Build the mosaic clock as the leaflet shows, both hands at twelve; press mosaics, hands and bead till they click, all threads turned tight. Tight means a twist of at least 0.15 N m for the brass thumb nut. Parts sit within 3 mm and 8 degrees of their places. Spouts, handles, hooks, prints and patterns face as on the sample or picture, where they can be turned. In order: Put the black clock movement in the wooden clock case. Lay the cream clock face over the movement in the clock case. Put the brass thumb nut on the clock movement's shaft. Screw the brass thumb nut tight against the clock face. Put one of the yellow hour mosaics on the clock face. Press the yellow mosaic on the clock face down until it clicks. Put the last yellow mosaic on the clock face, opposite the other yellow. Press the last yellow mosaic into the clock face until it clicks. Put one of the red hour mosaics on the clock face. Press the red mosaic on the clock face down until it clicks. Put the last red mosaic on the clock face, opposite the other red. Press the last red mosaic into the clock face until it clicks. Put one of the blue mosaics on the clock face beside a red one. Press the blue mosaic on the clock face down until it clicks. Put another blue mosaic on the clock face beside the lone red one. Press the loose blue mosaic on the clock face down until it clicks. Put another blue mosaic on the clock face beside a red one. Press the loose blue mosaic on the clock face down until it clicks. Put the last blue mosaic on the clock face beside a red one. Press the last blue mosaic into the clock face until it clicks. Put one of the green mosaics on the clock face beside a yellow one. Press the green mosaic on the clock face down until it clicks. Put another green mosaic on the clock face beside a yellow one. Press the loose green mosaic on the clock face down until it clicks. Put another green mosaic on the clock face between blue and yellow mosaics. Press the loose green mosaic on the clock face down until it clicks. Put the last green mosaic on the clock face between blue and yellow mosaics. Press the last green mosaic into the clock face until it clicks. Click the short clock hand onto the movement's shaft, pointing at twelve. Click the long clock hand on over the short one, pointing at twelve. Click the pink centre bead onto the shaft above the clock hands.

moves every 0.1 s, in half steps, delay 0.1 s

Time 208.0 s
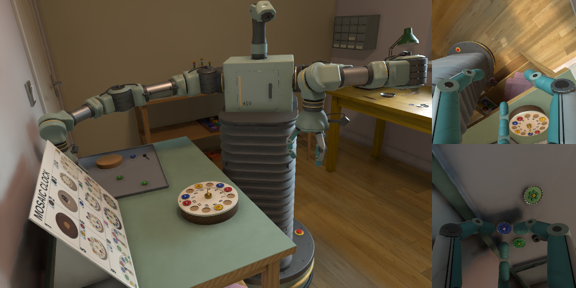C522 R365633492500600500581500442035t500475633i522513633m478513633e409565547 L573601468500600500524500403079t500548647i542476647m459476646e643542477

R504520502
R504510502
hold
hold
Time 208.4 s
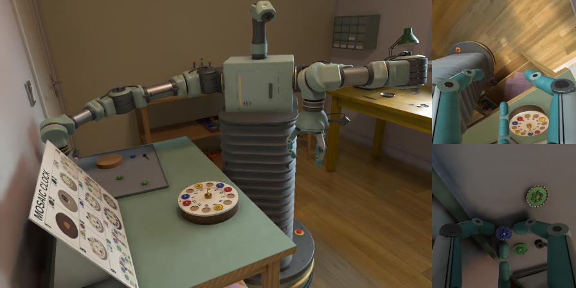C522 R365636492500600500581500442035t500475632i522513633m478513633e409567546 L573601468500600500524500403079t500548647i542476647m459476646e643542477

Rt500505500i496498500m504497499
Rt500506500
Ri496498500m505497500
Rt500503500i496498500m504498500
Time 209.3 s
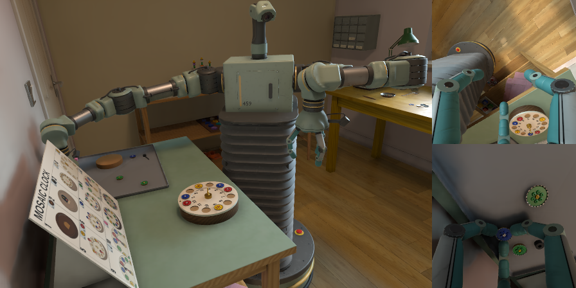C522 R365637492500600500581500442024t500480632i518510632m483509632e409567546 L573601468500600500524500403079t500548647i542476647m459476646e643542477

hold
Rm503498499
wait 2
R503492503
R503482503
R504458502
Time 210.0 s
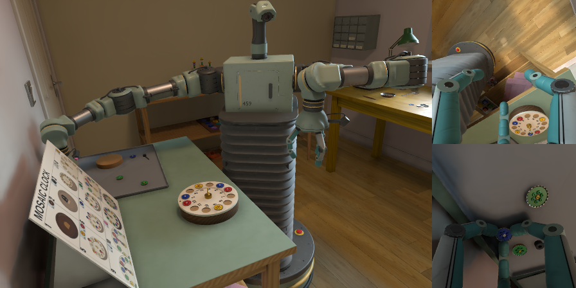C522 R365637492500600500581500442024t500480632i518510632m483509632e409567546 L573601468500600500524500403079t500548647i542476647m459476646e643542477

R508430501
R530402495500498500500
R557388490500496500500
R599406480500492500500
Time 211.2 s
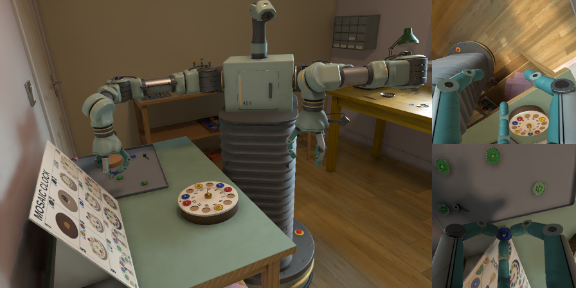C522 R414616481500600500591500458024t500480632i517510632m483509632e407558552 L573601468500600500524500403079t500548647i542476647m459476646e643542477

R671496462500472500500
R671496462499472498500
R670496463500472497500
R670498463500472497500
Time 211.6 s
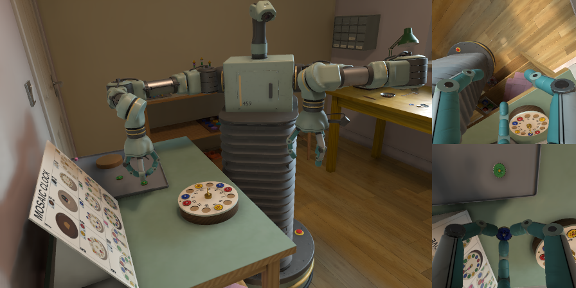C522 R442616474499600500596500473024t500480632i518509632m483509632e412558540 L573601468500600500524500403079t500548647i542476647m459476646e643542477

R670498463502472499500
R670498463500474500500
R670498463500476500500
R670498463499478498500
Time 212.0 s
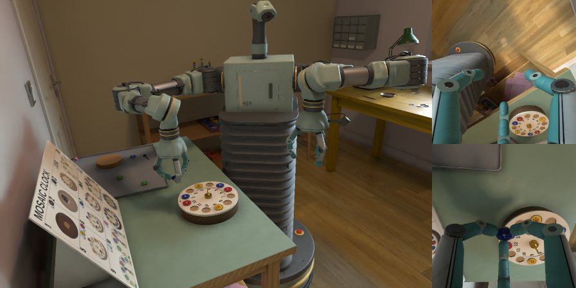C522 R469616468500600501599500488024t500480632i518509632m483509632e422559523 L573601468500600500524500403079t500548647i542476647m459476646e643542477

R668498465499480498500
R663504464499482498500m503497498
R652512468499484498500
R619532475499488498500
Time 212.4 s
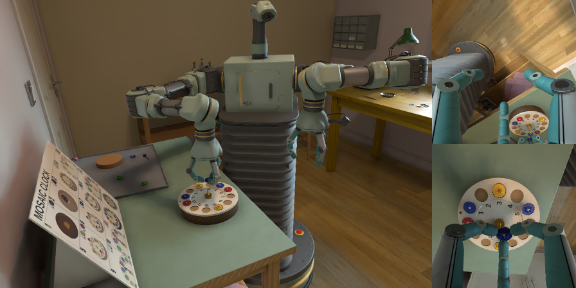C522 R497616462500600500600500499024t500480632i518509632m483509632e439560507 L573601468500600500524500403079t500548647i542476647m459476646e643542477

R582546484500490500500
R542546493
R519532497
R504516502
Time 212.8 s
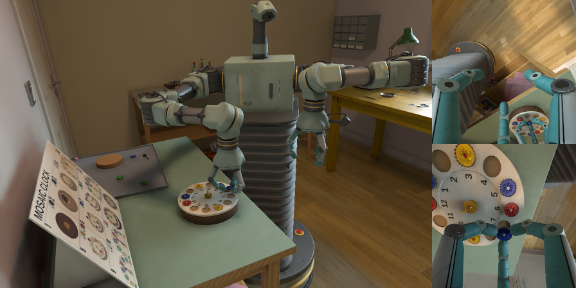C522 R510623459500600501600500504024t500480632i518509632m483509632e452564498 L574601468500600500524500403079t500548647i542476647m459476646e643542477

R500506503
hold
hold
hold
hold
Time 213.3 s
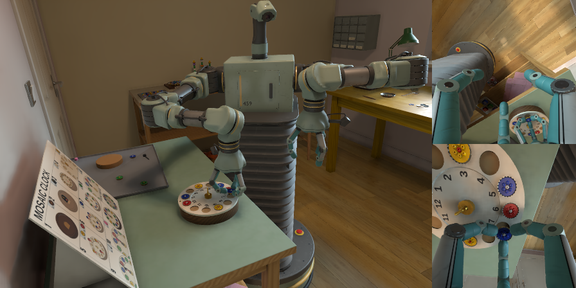C522 R510625459500600501600500505024t500480632i518509632m483508632e453566498 L574601468500600500524500403079t500548647i542476647m459476646e643542477

hold
R497498503
R495498504
hold
hold
R497498503
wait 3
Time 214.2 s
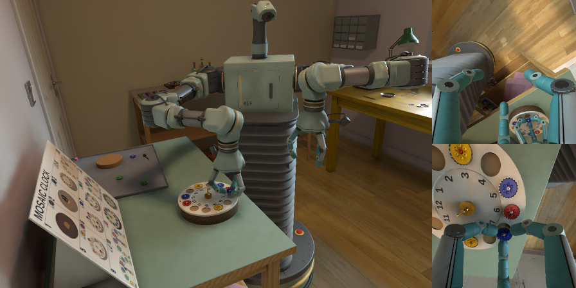C522 R510625459500600501600500505024t500480632i518509632m483508632e452566499 L574601468500600500524500403079t500548647i542476647m459476646e643542477

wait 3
R500500500
R500504500499498498500t500503498i497498498m503498499
R500510500
R500514500
R498512501
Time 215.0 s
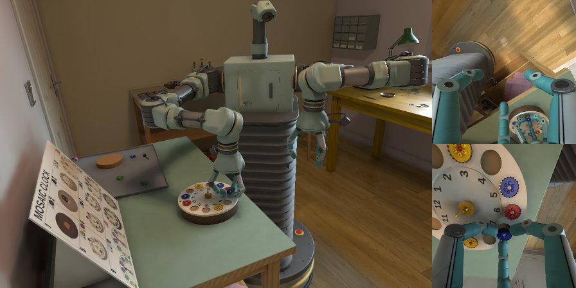C522 R510626459500600500600500505024t500480632i518509632m483509633e452566499 L574601468500600500524500403079t500548647i542476647m459476646e643542477

R498510501t500502499i498498499m502498499
Rt500501500i499499500m501499500
Rt500499500i501500500m499500500
R500498503t500498500i502501500m498501500
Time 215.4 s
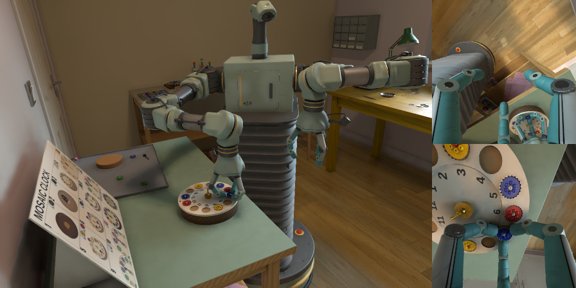C522 R510628458501600500600499505024t500480632i518509632m482509633e452568499 L574601468500600500524500403079t500548647i542476647m459476646e643542477

Rt500497500
Rm498501500
Rt500499500i501501500m498502500
hold
Rm499501500
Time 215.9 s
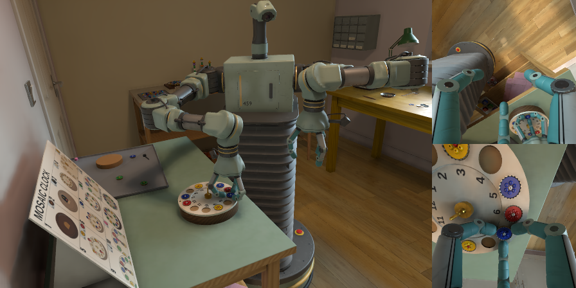C522 R510628458501600500600499505030t500477632i520511632m480511633e452568499 L574601468500600500524500403079t500548647i542476647m459476646e643542477

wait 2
R500492503
R500486503t500504500i496499500m504498500
R500484503t500505500i495498500m505498500
Rm505498500
Rt500503500i496498500m505498499
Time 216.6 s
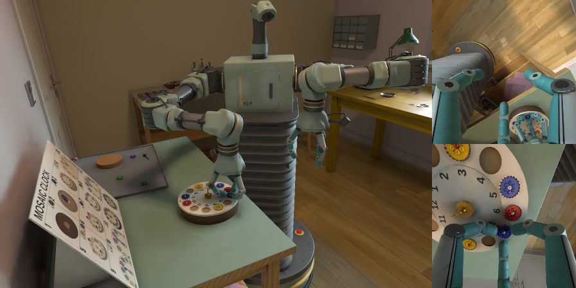C522 R510627458501600500600499505025t500480632i518510633m482510633e452567499 L574601468500600500524500403079t500548647i542476647m459476646e643542477

Rt500503500i496498500
Rt500503500
Rt500501499i497498498m503498498
Rt500505496i491495494m509495494
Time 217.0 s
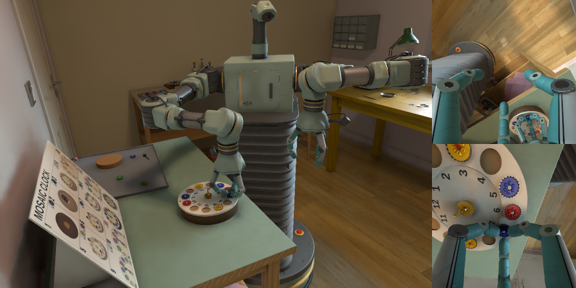C522 R510626458501600500600499505016t500484632i513508633m486508632e452567499 L574601468500600500524500403079t500548647i542476647m459476646e643542477

Rt500501499i498499498m502499499
Rt500504498i495497497m505497497
R500498503t500499503i504503504m496502504
R500500503
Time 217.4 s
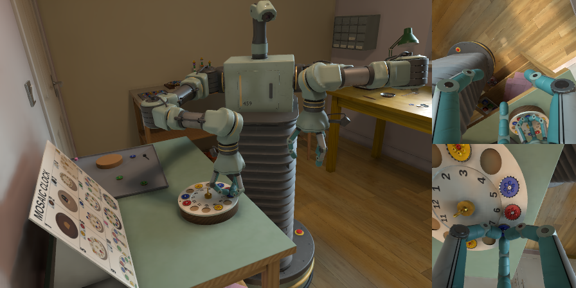C522 R510626458501600500600499505005t500488630i508505629m492505629e452567499 L574601468500600500524500403079t500548647i542476647m459476646e643542477

R500506503
R500512503i502501501
R500516503
R500520503
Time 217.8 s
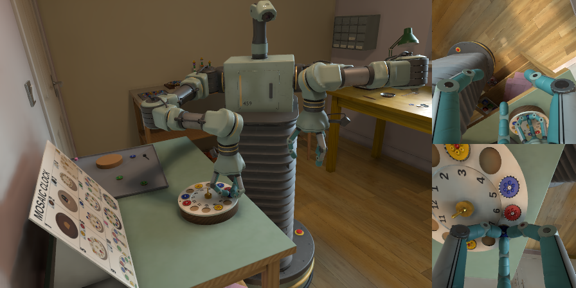C522 R510627458501600500600499505012t500486632i512507632m488507632e452567499 L574601468500600500524500403079t500548647i542476647m459476646e643542477

R500520503t500499501
Ri501500501m499501501
Rt500494502i506503502m494504502
R497514503t500492502i507504502m492505502
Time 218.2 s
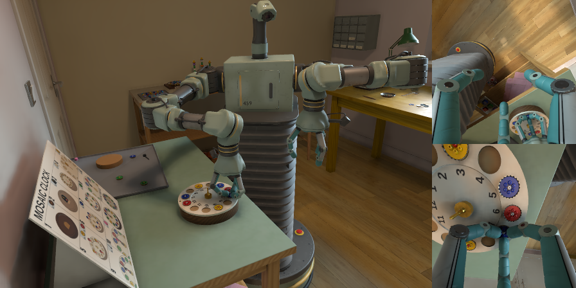C522 R510628458501600499600499505012t500486631i512507631m488507631e452568499 L574601468500600500524500403079t500548647i542476647m459476646e643542477

R497506503t500491503i508504503m491505503
R497492503t500491504i508504504m492505503
R497480503t500491505i507504504m495503502
R498476504t500494504i506503504m501500500
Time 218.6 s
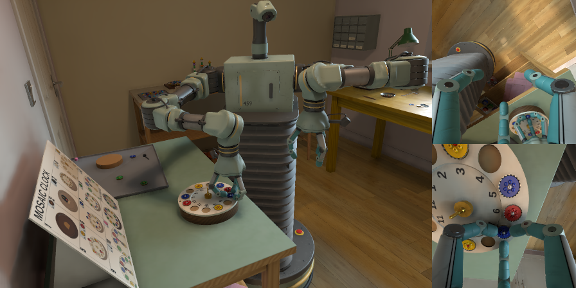C522 R510628458500600500600500505028t500478632i518510632m480512633e452568499 L574601467500600500524500403079t500548647i542476647m459476646e643542477

R498474504t500501500i500500501m503498499
Rt500504499i497499499
R500490503t500505498i496498498
hold
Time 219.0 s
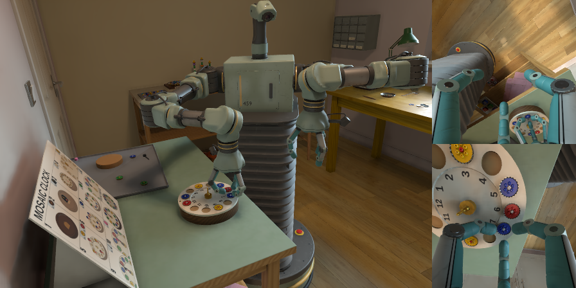C522 R510625459500600500600500505028t500478633i519511634m482510632e452566499 L574601468500600500524500403079t500548647i542476647m459476646e643542477

hold
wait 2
R495496507
R489494512
R473492529
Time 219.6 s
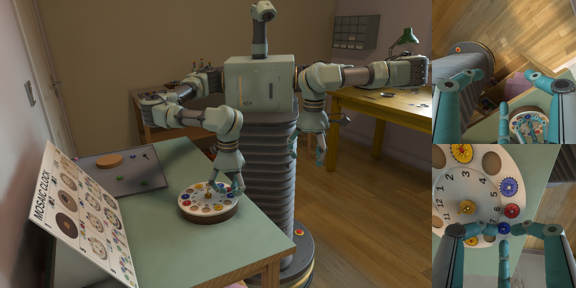C522 R510625459500600500600500505025t500480632i518510633m482510632e452565499 L574601468500600500524500403079t500548647i542476647m459476646e643542477

R453492546
R427494572
R406496590500502500500t500495500i504502500m496502500
R388498606500504500500t500494500i505503500m495503500
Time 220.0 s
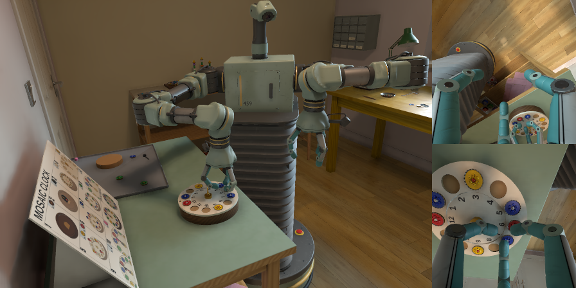C522 R502624466500600500600500505025t500480632i518510633m482510632e444565503 L574601468500600500524500403079t500548647i542476647m459476646e643542477

R378498612501506502500
R369498612501506502500
R364498606503508500500
R358498595503508500500
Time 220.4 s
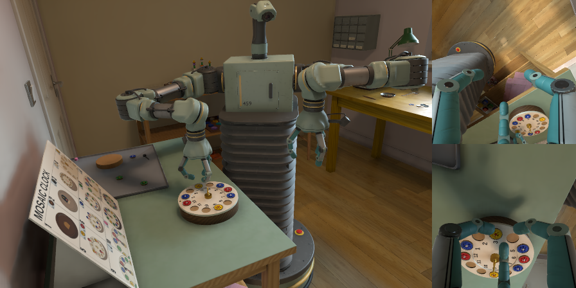C522 R482624483500600499600500503036t500474632i522513633m478513632e426565519 L573601468500600500524500403079t500548647i542476647m459476646e643542477

R352498586500510500500
R351498585500510500500
R354498588500512500500
R358498595501512502500
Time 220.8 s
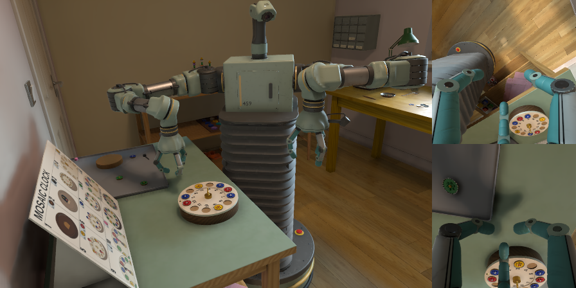C522 R458624498501600500600499497036t500474632i523513633m477513632e410564544 L573601468500600500524500403079t500548647i542476647m459476646e643542477

R363498601501512502500
R368498610501512502500
R376498616501512502500
R384496625500512500500
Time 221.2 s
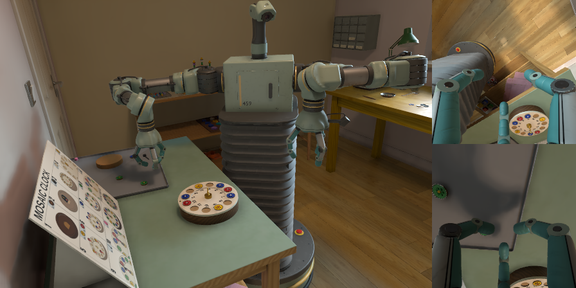C522 R436624514501600500600499490036t500474632i523513633m477513632e403562573 L573601468500600500524500403079t500548647i542476647m459476646e643542477

R393496633500510500500
R403496641500510500500e533482665
R412498646501508502500e543486659
R422502645501508502500
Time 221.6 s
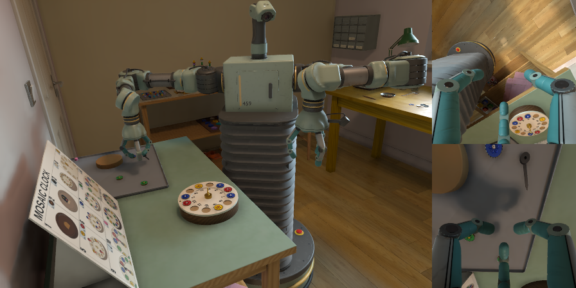C522 R418624535501600500599499484036t500474632i523513633m477513632e405558601 L573601468500600500524500403079t500548647i542476647m459476646e643542477

R431508640501508502500
R445520617
R460530588
R478532551500502500500
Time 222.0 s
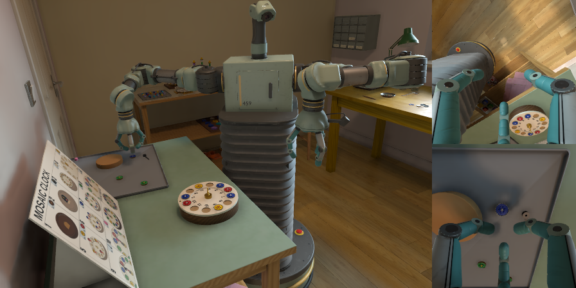C522 R406626557501600500598499480036t500474632i523513633m477513632e414556624 L573601468500600500524500403079t500548647i542476647m459476646e643542477

R490526525
hold
R501504502
hold
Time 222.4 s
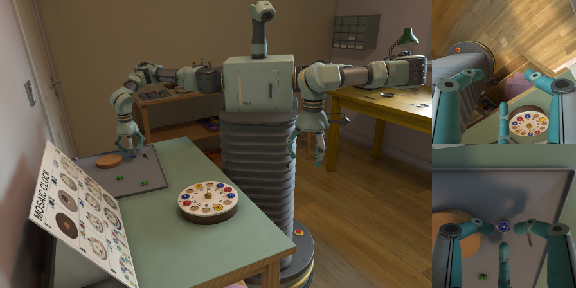C522 R404630561501600500598499480036t500474632i523513633m477513632e417555628 L573601468500600500524500403079t500548647i542476647m459476646e643542477

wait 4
R503496500
hold
hold
R504498502
hold
hold
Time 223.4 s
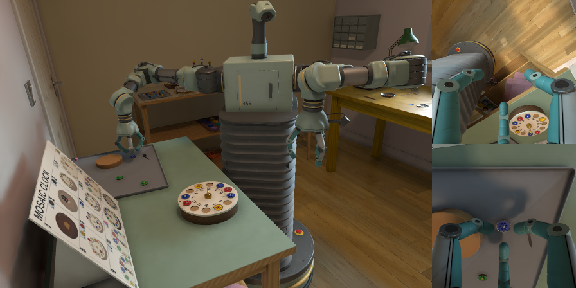C522 R404630561501600500598499480036t500474632i523513633m477513632e417555628 L573601468500600500524500403079t500548647i542476647m459476646e643542477

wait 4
R501502502
R501510502
R500522500
R500530500e493514492
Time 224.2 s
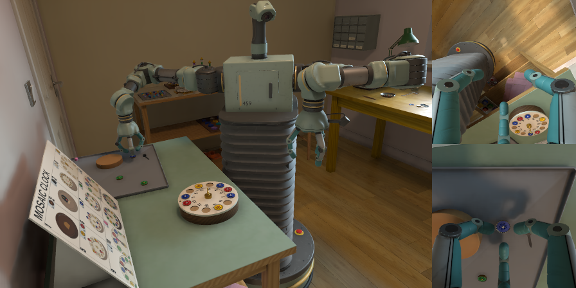C522 R405631561501600500598499480036t500474632i523513633m477513632e417555628 L573601468500600500524500403079t500548647i542476647m459476646e643542477

R501528502
R501520502
hold
hold
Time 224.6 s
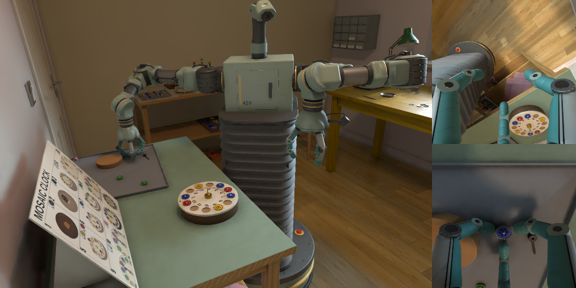C522 R404636561501600500598499480036t500474632i523513633m477513632e416557627 L573601468500600500524500403079t500548647i542476647m459476646e643542477

hold
Rt500505500i496498500m503498500
Rt500506500m504498500
Ri496498500m504498500
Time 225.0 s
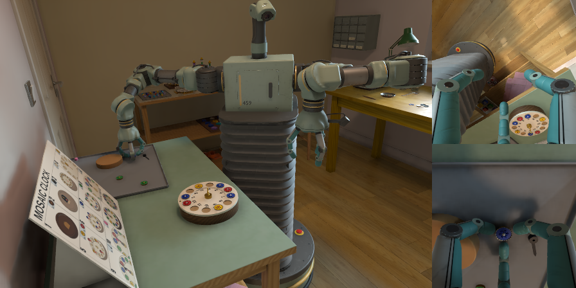C522 R404637561501600500598499480033t500477632i521512633m479512632e416557627 L573601468500600500524500403079t500548647i542476647m459476646e643542477

Rt500503500i496498500m504498500
Rt500502500i496497500m504498500
Rt500503500i500499500m504498500
Rt500499500i498499499m502499499
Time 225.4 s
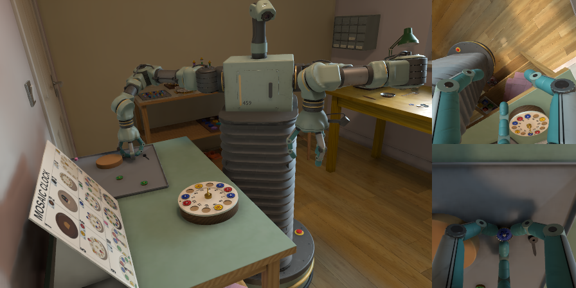C522 R404637561501600500598499480025t500480633i518510633m482510633e416557627 L573601468500600500524500403079t500548647i542476647m459476646e643542477

R501500502t500501498i496498497m503498497
hold
Rt500503499i495497498m504498498
hold
hold
